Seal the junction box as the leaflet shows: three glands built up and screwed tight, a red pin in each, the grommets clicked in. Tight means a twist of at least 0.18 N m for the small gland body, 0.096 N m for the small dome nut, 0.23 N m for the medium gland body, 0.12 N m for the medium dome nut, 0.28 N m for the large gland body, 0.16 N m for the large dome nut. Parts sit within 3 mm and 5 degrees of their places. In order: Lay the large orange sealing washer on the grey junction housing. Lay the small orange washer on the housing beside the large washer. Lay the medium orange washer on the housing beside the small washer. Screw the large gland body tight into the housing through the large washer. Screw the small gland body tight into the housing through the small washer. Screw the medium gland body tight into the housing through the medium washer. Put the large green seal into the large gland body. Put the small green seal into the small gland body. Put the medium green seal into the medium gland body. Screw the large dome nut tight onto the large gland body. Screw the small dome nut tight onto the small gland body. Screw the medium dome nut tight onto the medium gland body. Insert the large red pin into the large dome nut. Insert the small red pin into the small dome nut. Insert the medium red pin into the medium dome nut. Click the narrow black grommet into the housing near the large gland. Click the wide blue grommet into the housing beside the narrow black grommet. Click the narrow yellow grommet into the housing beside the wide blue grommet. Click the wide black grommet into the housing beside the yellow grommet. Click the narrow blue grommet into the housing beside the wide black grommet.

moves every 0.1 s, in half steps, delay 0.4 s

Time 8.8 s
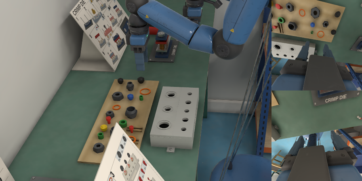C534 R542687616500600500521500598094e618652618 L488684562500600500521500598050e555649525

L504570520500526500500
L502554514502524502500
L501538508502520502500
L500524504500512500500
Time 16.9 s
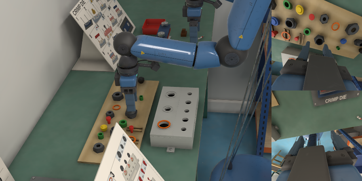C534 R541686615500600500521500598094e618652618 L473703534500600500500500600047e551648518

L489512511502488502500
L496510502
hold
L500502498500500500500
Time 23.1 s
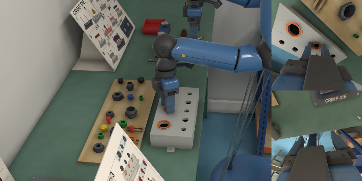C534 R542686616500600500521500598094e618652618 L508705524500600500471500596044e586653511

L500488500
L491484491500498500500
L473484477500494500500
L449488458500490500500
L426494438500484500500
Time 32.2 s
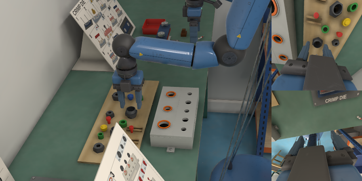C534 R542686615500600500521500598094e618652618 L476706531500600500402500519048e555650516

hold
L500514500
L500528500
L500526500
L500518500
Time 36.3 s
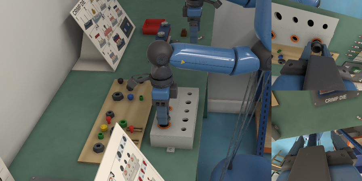C534 R542686615500600500521500598094e618652618 L503700503500600500482500402038e582653512

L502506500
L500510500
L500508500
L500506500
L500506500
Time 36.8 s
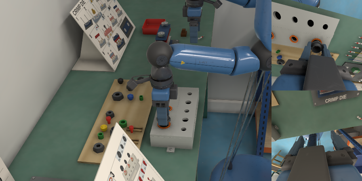C534 R542686616500600500521500598094e618652618 L503701503500600500482500402038e582653512

L500504500
L500504500
hold
L500504500
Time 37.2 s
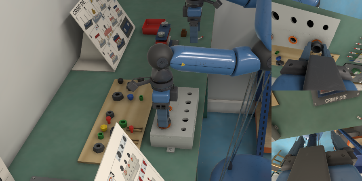C534 R542686615500600500521500598094e618652618 L503703503500600500482500402038e582653512

hold
hold
L500504500500522500500
L500504500500548500500
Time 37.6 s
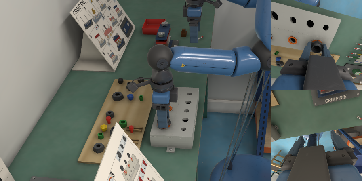C534 R542686616500600500521500598094e618652618 L503703503500600500482500402038e582653512

L500504500500576500500
L500504500500598500500
L500504500500608500500
L500504500500608500500
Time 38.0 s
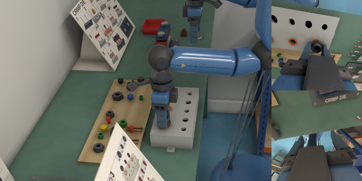C534 R542686616500600500521500598094e618652618 L503703503500600500465500406038e582653512

L500504500500608500500
L500504500500610500500
L500504500500610500500
L500504500500608500500
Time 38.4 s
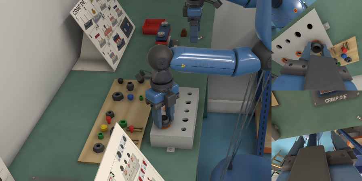C534 R542686616500600500521500598094e618652618 L503703503500600500409500458038e582653512

L500504500500608500500
L500504500500610500500
L500504500500610500500
L500504500500608500500
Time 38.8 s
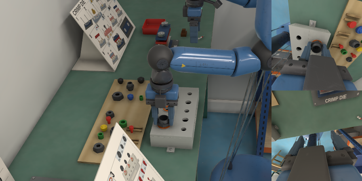C534 R542686616500600500521500598094e618652618 L503703503500600500408500539038e582653512

L500504500500608500500
L500504500500608500500
L500502500500610500500
L500502500500610500500
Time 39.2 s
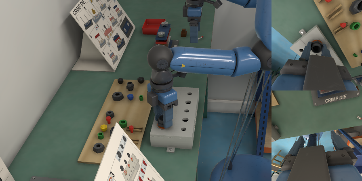C534 R542686616500600500521500598094e618652618 L503703503500600500467500594038e582653512

L502502500500610500500
L502502500500608500500
L502502500500608500500
L502502500500608500500
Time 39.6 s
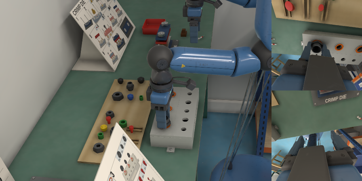C534 R542686616500600500521500598094e618652618 L503703503500600500547500588038e582653512

L502502500500608500500
L502502500500608500500
L502502500500608500500
L502502500500608500500
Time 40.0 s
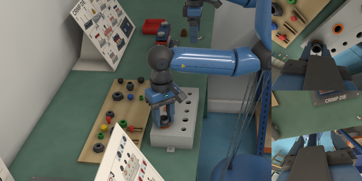C534 R542686616500600500521500598094e618652618 L503703503500600500597500524038e582653512

L502502500500608500500
L502502500500606500500
L502502500500586500500
L502502500500560500500
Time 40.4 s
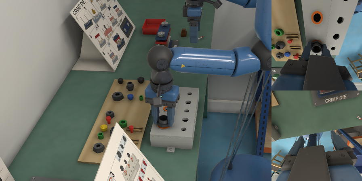C534 R542686616500600500521500598094e618652618 L503703503500600500584500445038e582653512

L502502500500532500500
hold
hold
L500502500500500500514
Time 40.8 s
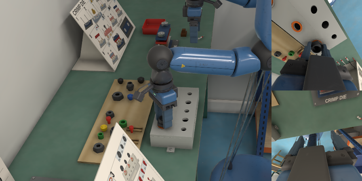C534 R542686616500600500521500598094e618652618 L503703503500600500534500406038e582653512

L500502500500500500512
hold
L500502500500494500500
L500500500500476500500
L500500500500454500500
L500500500500424500500
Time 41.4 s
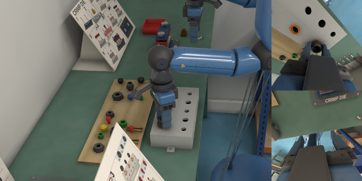C534 R542686616500600500521500598094e618652618 L503703503500600500529500404038e582653512

L500498500500400500500
L500498500500390500500
L500500500500386500500
L500500500500386500500
